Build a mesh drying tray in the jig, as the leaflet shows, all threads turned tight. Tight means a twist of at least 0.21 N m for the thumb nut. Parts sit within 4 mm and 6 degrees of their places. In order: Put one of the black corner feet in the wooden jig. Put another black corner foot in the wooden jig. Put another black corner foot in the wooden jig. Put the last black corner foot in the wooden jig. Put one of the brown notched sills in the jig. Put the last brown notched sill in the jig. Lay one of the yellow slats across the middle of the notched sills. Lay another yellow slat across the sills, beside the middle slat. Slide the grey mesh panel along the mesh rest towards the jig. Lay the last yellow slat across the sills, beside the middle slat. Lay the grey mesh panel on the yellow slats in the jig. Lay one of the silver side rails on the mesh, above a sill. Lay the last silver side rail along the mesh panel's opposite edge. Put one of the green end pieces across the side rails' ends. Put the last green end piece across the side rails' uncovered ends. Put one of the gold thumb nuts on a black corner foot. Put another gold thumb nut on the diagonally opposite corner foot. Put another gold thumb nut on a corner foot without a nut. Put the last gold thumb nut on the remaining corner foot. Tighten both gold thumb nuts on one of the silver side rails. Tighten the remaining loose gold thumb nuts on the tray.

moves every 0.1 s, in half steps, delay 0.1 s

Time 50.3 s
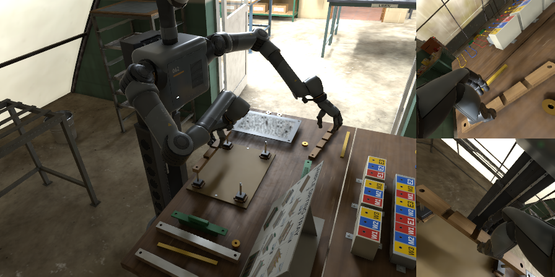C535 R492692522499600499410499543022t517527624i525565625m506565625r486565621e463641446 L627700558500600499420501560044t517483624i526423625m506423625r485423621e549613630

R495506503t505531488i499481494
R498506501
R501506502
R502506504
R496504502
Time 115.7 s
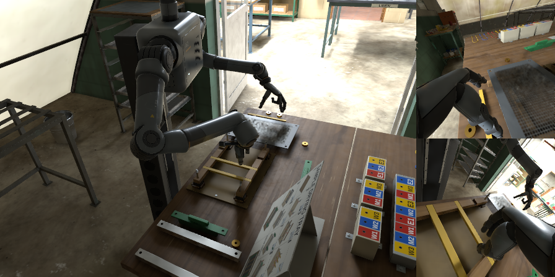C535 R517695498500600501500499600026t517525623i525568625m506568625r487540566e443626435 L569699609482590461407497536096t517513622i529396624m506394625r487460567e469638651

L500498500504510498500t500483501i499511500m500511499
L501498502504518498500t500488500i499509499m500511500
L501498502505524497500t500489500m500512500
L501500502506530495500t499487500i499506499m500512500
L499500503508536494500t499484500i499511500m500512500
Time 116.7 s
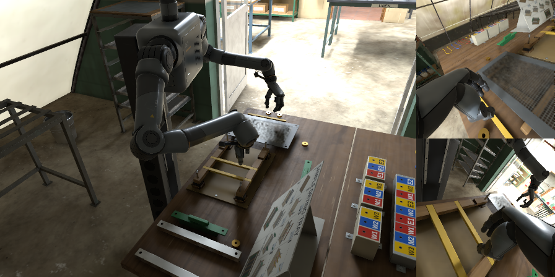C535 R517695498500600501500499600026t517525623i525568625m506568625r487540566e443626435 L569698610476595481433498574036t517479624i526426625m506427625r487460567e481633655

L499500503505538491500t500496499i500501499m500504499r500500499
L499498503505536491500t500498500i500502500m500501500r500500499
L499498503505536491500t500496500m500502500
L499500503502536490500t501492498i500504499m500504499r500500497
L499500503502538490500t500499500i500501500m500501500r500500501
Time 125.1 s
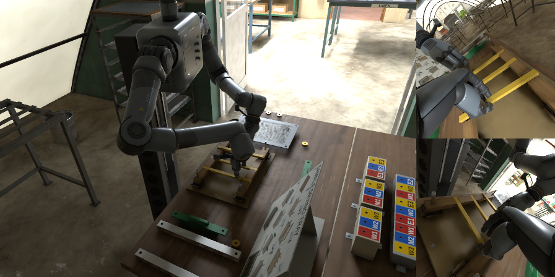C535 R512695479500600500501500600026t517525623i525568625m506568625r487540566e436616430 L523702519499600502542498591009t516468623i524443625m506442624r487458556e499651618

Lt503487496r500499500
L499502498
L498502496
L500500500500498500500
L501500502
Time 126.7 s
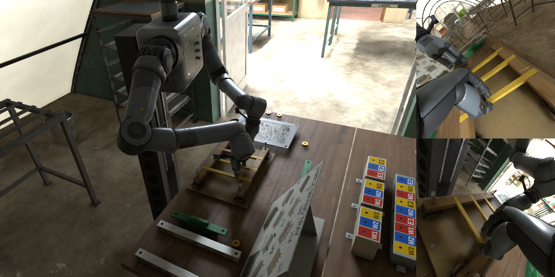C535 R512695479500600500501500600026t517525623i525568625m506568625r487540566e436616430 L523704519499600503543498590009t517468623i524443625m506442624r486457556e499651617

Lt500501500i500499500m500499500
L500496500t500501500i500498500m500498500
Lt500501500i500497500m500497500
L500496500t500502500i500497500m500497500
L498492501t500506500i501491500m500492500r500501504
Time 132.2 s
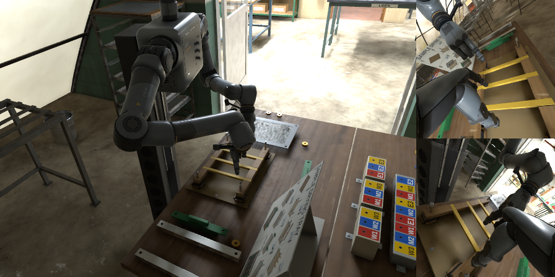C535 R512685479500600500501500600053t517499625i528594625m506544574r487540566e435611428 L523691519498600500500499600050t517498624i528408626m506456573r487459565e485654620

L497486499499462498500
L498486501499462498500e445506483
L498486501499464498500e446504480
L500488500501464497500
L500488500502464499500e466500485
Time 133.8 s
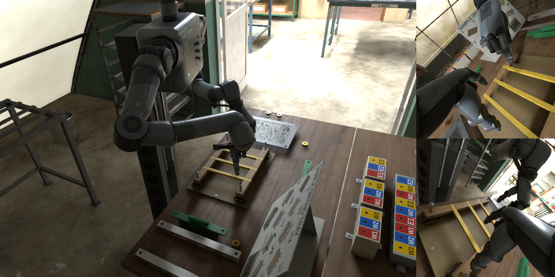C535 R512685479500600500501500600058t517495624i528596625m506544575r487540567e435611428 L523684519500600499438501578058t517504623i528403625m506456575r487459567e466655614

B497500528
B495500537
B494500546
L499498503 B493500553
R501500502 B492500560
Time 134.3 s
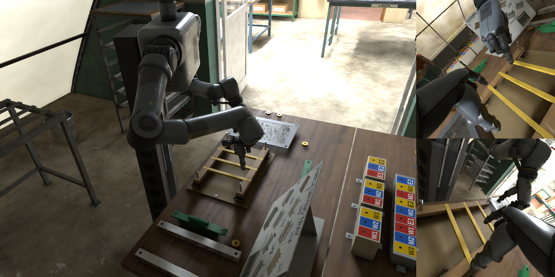C535 R518685487500600500489500599058t517495624i528596625m506544575r487540567e447611428 L524684528501600499430501571058t517504623i528403625m506456575r487459567e457655617

R501500502 L499500503500498500500 B491499566
B491499572
R499498503500498500500 B491499576
B490499578
B489499580
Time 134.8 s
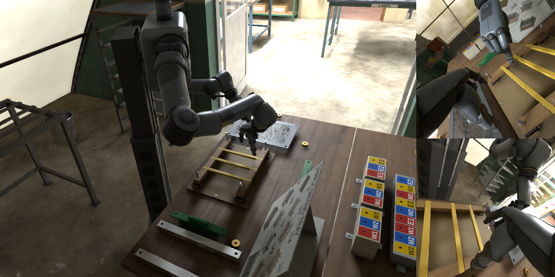C535 R527685509500600500464500593058t517495624i528596625m506544575r487540567e474611434 L523684550501600500414501550058t517504623i528403625m506456575r487459567e435655619

L500500500 B489499581
B490499581
B490499578
B490499574
B491499570
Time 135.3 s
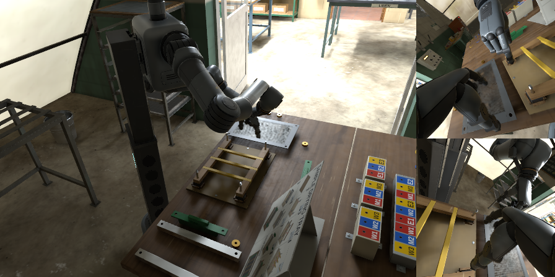C535 R531684534500600500440500580058t517495624i528596625m506544575r487540567e503611449 L515684573501600500403501525058t517504623i528403625m506456575r487459567e410655614

R499500498 B492499565
B492499559
B493499551
B495499543
B496500534
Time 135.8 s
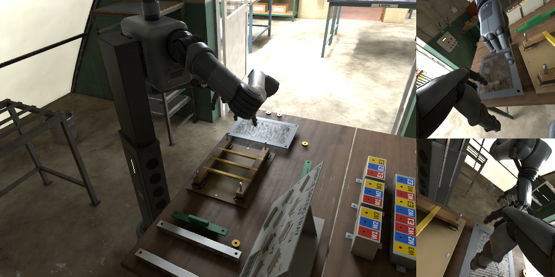C535 R527685559500600500421500561058t517495624i528596625m506544575r487540567e521611467 L502684592501600500400501498058t517504623i528403625m506456575r487459567e392655604

R502500499 L502500499 B497500525
B498500515
R501500497500502500500 L501500497500502500500 B499500506
hold
hold
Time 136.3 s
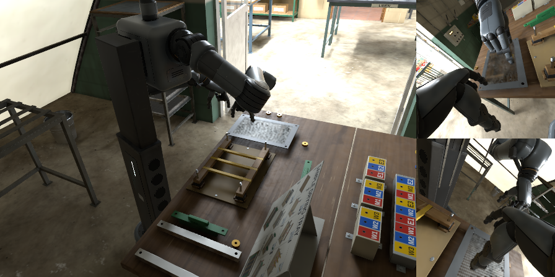C535 R525685566500600500416500555058t517495624i528596625m506544575r487540567e526611473 L498684597501600500400501490058t517504623i528403625m506456575r487459567e386655600

hold
hold
R504500500500504500500 L501502502498496501500
R513502498498508501500 L503504501497492499500
R524504495496514502500 L506506499496486500500e503500501
R535506494495522503500 L509510500493480499500e506502513
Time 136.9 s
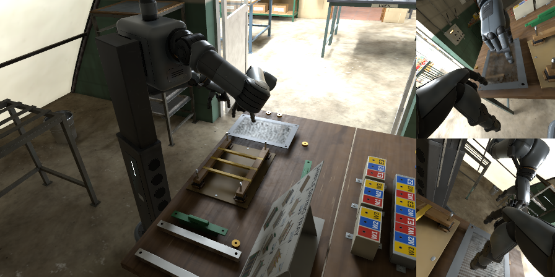C535 R527685565499600500418500557058t517495624i528596625m506544575r487540567e526611473 L498684597501600499401501488058t517504623i528403625m506456575r487459567e387655600

R544508494495528504500 L511514504491474500500e506502513
R551508495494532505500 L512514505490468498500e508502507
R555508493494534505500 L513514505489466496500e509500505
R555510493495536507500 L514516502489466496500e509502505
R554510491495536507500 L513516503489466496500e509502505
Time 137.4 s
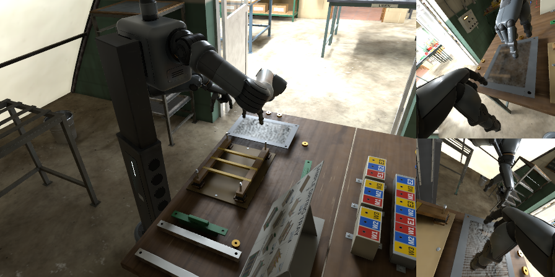C535 R539687563494600495436500577058t517495624i528596625m506544575r487540567e526610473 L501688597504599491407500463058t517504623i528403625m506456575r487459567e389656602

R556510492495534504500 L513516503490466494500e506502504
R556510492496534506500 L513516503490468494500e506500504
R554510491496534506500 L511518504490468494500e509500505
R554510491496534506500 L511518504490466494500e509502505
R556510491497536508500 L511518504492466493500e511502504
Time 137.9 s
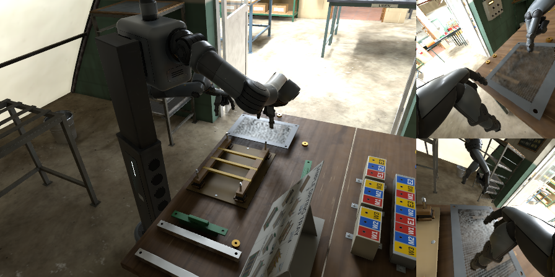C535 R554690561486599494465501594058t517495624i528596625m506544575r487540567e526612474 L505692598513598483423499436058t517504623i528403625m506456575r487459567e391656603

R556510491497536508500 L512516501492466493500e512502505
R554512491499534507500 L512518501491466491500e513500505
R554512491499534507500 L510518502493466490500e513500505
R554512491499534507500 L507518501494468492500e513502503
R556512491499534507500 L506516499496472491500e510502493
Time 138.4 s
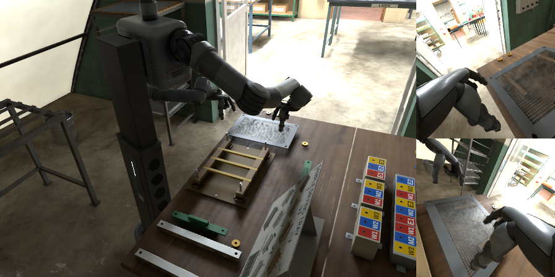C535 R569693559476597498498501600058t517495624i528596625m506544575r487540567e526614476 L508697598526595482448498415058t517504623i528403625m506456575r487459567e394656604

R556512491500536509500 L504514500496476493500
R553512490502536508500 L502514499497486495500
R553514490501534506500 L500514500499494498500
R551516491501534506500 L498510501500498500500
R551516491504534507500
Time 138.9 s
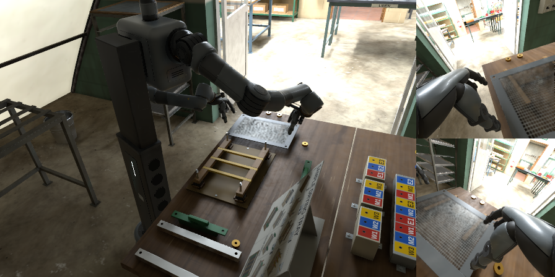C535 R583696556469595507530502595058t517495624i528596625m506544575r487540567e528618480 L510701598534593484464498407058t517505623i528403625m506456575r487459567e396656602

R544516494503530505500
R535518494502524504500
R518518496501516502500
R508516498
R502512499500502500500
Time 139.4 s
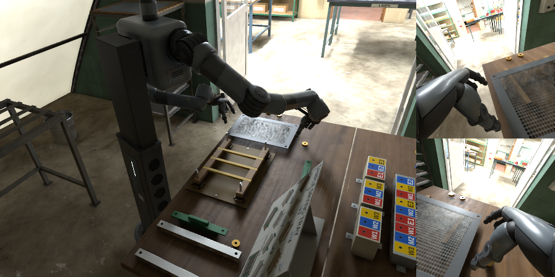C535 R594701555467593517553503585058t517495624i528596625m506544575r487540567e528621484 L510702598534593484464498407058t517505623i528403625m506456575r487459567e396656602

R498504501
hold
hold
hold
R497510499 L502510499
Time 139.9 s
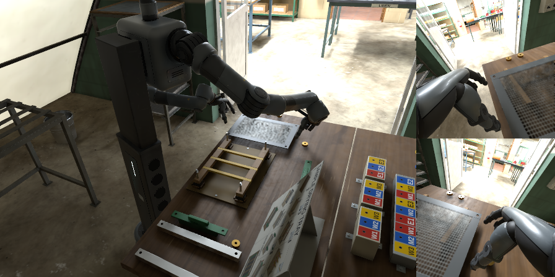C535 R594703555467593518554503584058t517495624i528596625m506544575r487540567e528622485 L510702598534593484464498407058t517505623i528403625m506456575r487459567e396656602

R496522500 L504522498
R492540502 L507540496
R492552502 L509552496
R496546502500502500500 L505546497
R499530503 L502530499
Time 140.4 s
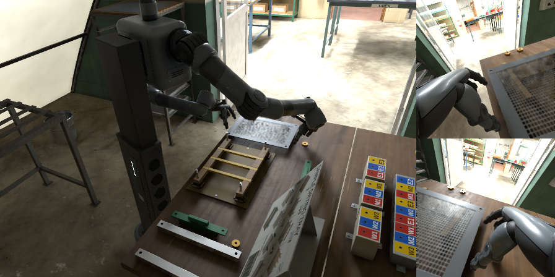C535 R592712555467593518554503584058t517495624i528596625m506544575r487540567e527626488 L511711597534593484464498407058t517505623i528403625m506456575r487459567e398657601

R498514501 L498514501
R499504498 L498504501
hold
hold
hold
R495500503500498500500 L505500497
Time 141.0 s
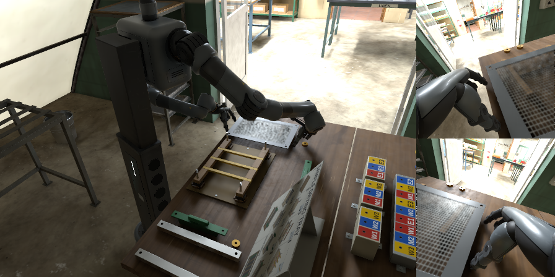C535 R592715555467593518554503584058t517495624i528596625m506544575r487540567e527628490 L511714597534593484464498407058t517505623i528403625m506456575r487459567e399657601

R487500506 L510500493
R487500506 L512498492
R488500503 L510498493
R491500504 L509500496
R495500503 L505500497
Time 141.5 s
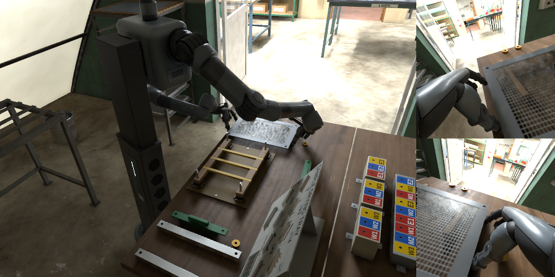C535 R590715556467593518553503584058t517495624i528596625m506544575r487540567e526628489 L513714596534593484464498407058t517505623i528403625m506456575r487459567e401657600

Le504500507
hold
L502500499
Rt501500499i500501500 Lt501500500
hold
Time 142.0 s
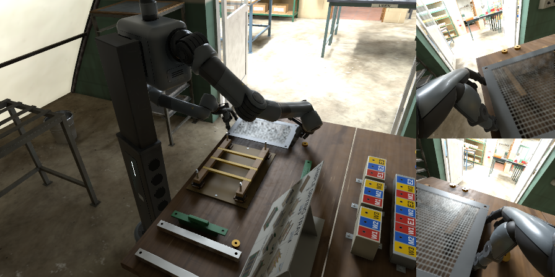C535 R589715557467593518554503584058t516495624i528597625m506544575r487540567e526628489 L514714596534593484464497407058t516505623i528403625m506456575r487459567e402657601

R497498504 Lt502500500
L504498498
R496494502 L504494498
R496490502 L504488498t502500501
R496486502t502499500 L503484496
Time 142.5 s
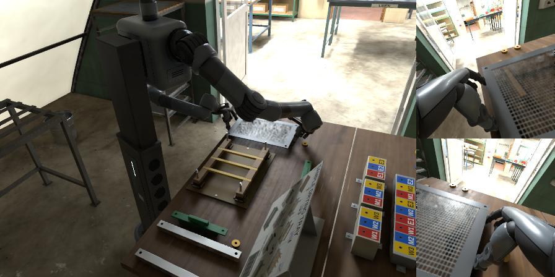C535 R589714557467593518554503584058t516496623i528597625m506544575r487540567e526628488 L514714596534593484464497407058t516505623i528403625m506456575r487459567e402657601

R496486502 L503482496
R495490503i500499499 L504486498
Lt503499500
Rt502499501
L503498496499500498500
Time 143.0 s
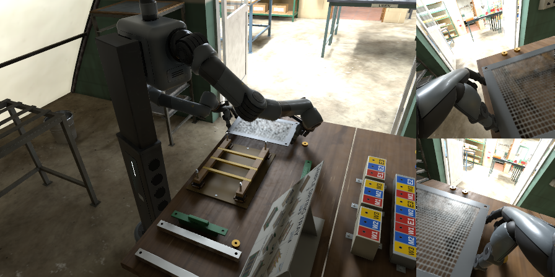C535 R589711557467593518554503584058t516496623i528596625m506544575r487540567e526626486 L514711596534593484464497407059t516505624i528403625m506456575r487459567e402657601

Rt503499500
Rt503499500i500501501
L502496499
R496494502 L502490499
R495486504 L502484499t504500499
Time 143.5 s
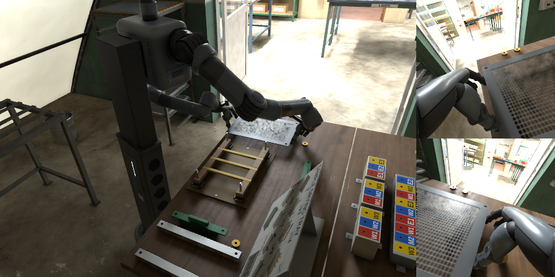C535 R589711557467593518554503584059t516495624i528597625m506544575r487540567e526626486 L514711596534593484464497407058t516504624i528403625m506456575r487459567e402657601

R486480512 L495478509500502500500
R477476520500502500500t501503501i500498501 L486474522500504500500t504500500
R464472531500504500500t501507501i500493501m500500498r500500498 L478470537500504500500e472498534
R455470540500506500500t500511501i499490501m500500497r500500497 L471468550500506500500e466496548
R447470546500506500500t501512501i499488501 L465466560499506498500e456492546
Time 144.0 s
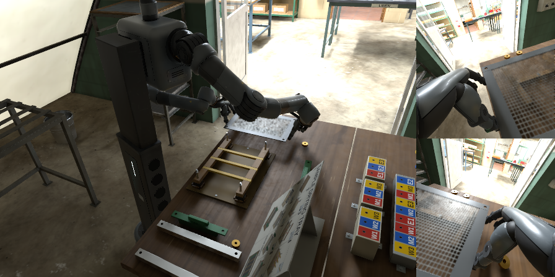C535 R586706560468593518555503583057t516497624i528596626m506544574r487540566e525623482 L511705601534593484462497408058t517504623i528403625m506456575r487459567e397656604

R441468551502506499500m500500497r500500497 L460466564499506498500e451488542
R439468552503504501500t501501500i500498500m500500497r500500497 L458466565500506500500e451486540
R439470552501504502500t500496500i500502500m500500497 L459468567500506500500e452482539
R440472554500506500500t500493499i501504499m500500497r500500497 L460468569500506500500t503499501e453478541
R438472555500506500500t500493499i500504499m500500497r500501498 L460470569500506500500e453474541
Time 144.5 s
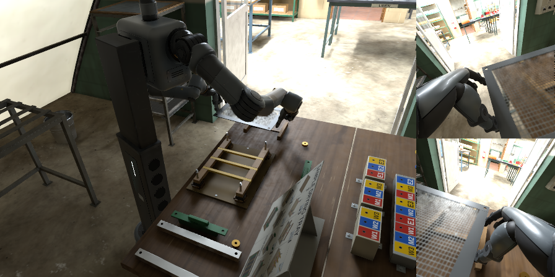C535 R572697573469593520560503580044t517506625i527589626m506544569r487540561e522621476 L500697618533593481456497410059t517505623i528403625m506456575r487459567e384653616

R438472555501504502500i500503499m500500499r500501500 L459470567500506500500e453472541
R440472554503504501500t500496500i500503500m500500502r500501502 L459470567500506500500i500499500e453468541
R441474553502504499500t501497500m500500503r500500503 L460472564500506500500t503498500e457464539
R444474550500504500500t501497500i500501500m500500503 L463472561e460462535
R450478544501504502500m500500503r500499502 L469476551500504500500
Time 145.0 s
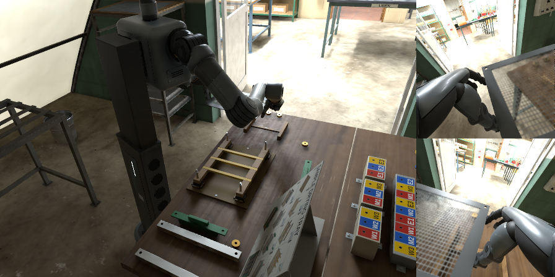C535 R557690587471593522565502576054t516499624i528595625m506544569r487541562e517628478 L488689636531593479451497413059t517505624i528402625m506456575r487459567e370644628

R460484535t501499500i500499500 L477482540500504500500
R472490525500502500500t501500500 L486488527
R481492516 L494490514502502499500
L498494505t504499501i500501500
R494498505
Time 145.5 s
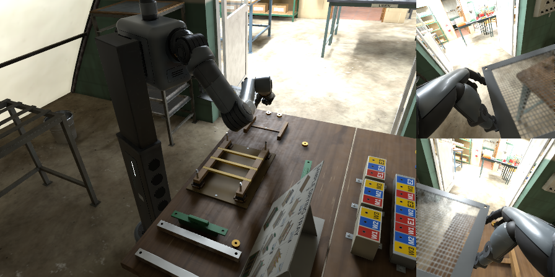C535 R549686594471593523568503574055t516498624i528596625m506544572r487540563e514633481 L482685646531593479448498415058t517504623i528402625m506456575r487459567e364637633

Rt501499500r500500501
hold
Ri500500501m500500501
Rr500500501 B500500496
Rt501501500i500498500 B500500490
Rt501505500i499493500m500500499r500500499 B499500481
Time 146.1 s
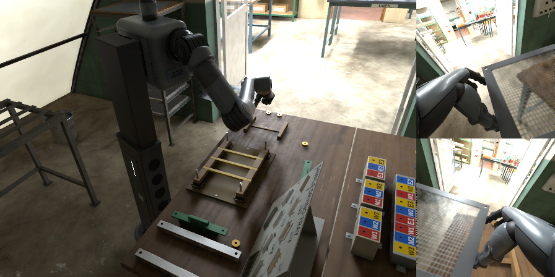C535 R549686594471593523568503573056t516498624i528597626m506544573r487540565e514633481 L482685646531593479447498415058t517505624i528403625m506456575r487459567e364637633

Rt501509501i499489501m500500497r500500497 B499500473
R496500500t501509501i499490501 L505498496 B499500466
Rt501503501i500495501m500500497r500500497 B499500460
Rt500497500i500501500m500500497r500500497 L505498496 B498500453
Rt500494500i500503500m500500497r500501498 B498500447
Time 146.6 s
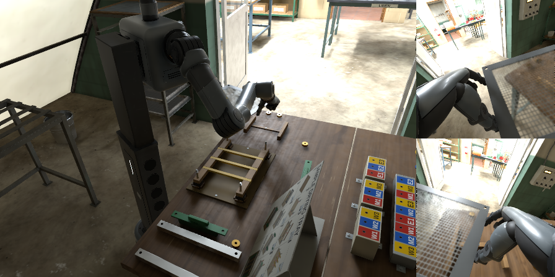C535 R553686581474593526575503566044t516506625i527589626m506544570r487540562e506633472 L492685640528593476439498421059t516505624i528403625m506456575r487459567e373637639

Rt501494499i501503499 Lt504498500 B498500442
R494500501i500502500m500500501r500501501 B498500437
Rt501499499i500499500 L505496496 B497500432
Rt501499499i500499500 B497500428
R497498504t501498500i500499500m500500501r500500501 L502498495 B497500424
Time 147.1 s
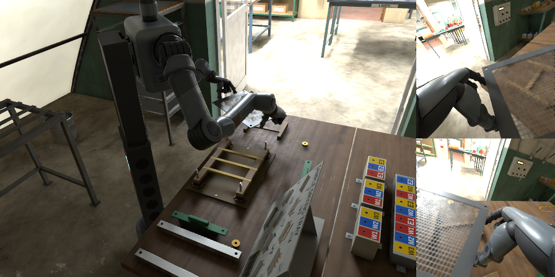C535 R555686547481593532589503545052t516501624i528594626m506544568r487541561e485633455 L512685619521593469421498439058t517504623i528403625m506456575r487459567e393637648

Ri500501500m500500502r500499502 B497500421
Rt501497500 B497500418
Ri500501500m500500502r500499502 Lt504499501 B497500417
Rm500500502r500500502 B497500415
B497500415
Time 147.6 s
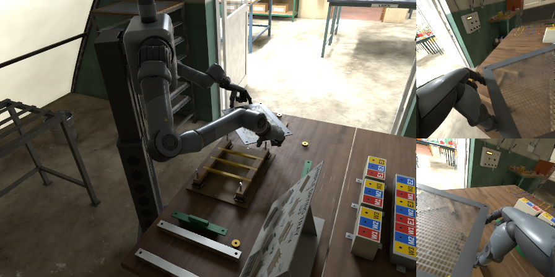C535 R548686507491593536599503516055t516499624i528596625m506544571r487540563e454633441 L528685589511593464406498465058t517504624i528403625m506456575r487459567e423637652

Rt501498500m500500502 Li500500501 B497500415
Rr500500501 B497500418
B497500419
Rt501502500i500497500 L500498496498500501500t501497501i500503501 B497500422
Rt501504501i500495501m500500498r500500498 Lt500492501i499508501m500500498r500500498 B497500425
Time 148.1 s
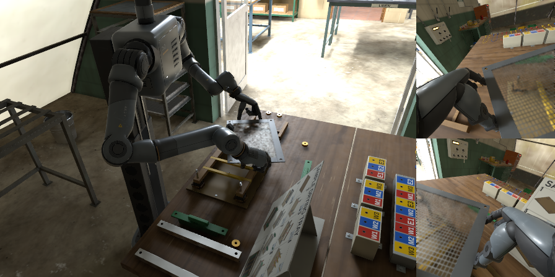C535 R528686471503593537599503485056t516497624i528596625m506544573r487541565e418633436 L534685555499593463400498496059t517505624i528402626m506456575r487459567e454637647

Rm500500497r500500497 Lt500487502i499513501m500500497r500500497 B498500429
Rt501502500i500498500m500500497 Lt501488502i499512501 B498500433
Rt501500500m500500497r500501498 Lt501492501m500500497r500500497 B498500438
Rt501501500i500499500r500501498 L498498496t501499500i500501500m500500497r500500497 B497500444
Rt501500500i500501500 Lt500503499i500497499m500500497 B498500450
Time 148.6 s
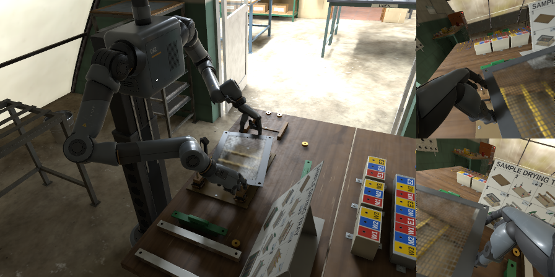C535 R504686447512593535592503460052t515500625i528592625m506544569r487541562e387633442 L531685526490593464402497521039t517491626i527415627m506456571r487459563e478637635

R502498508t502499500 L497498499t500506499i500495499m500500497r500500497 B498500457
Ri500502500m500500501r500499501 Lt500507499i500495499m500500497 B499500463
Rt501498500m500500502r500499502 Lt501506499i501496499r500499498 B499500470
Rt501498500i500502500m500500503r500499503 Lt501505499i501496499m500500501r500499500 B499500477
Lt501504500r500500502 B499500485
